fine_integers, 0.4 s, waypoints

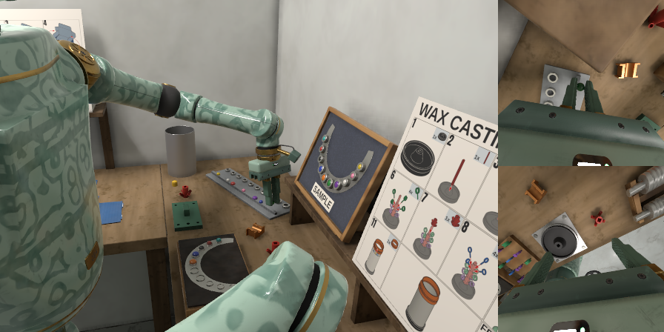R 456 -342 962, 0 0 -100, -8 -100 0, 110. L 500 389 873, 10 -15 -98, -81 -59 0, 15. Base. Camera 417 -594 1394, 2 92 -39, 100 -1 1
45638,-34154,96172,31384,-1179,-19,11000,50027,38864,87294,27182,-13777,2415,1516,0,0,0

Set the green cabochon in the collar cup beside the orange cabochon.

45589,-34157,96210,31384,-1178,2,11000,43835,34174,89311,27100,-13738,2612,1303,13,12,-3
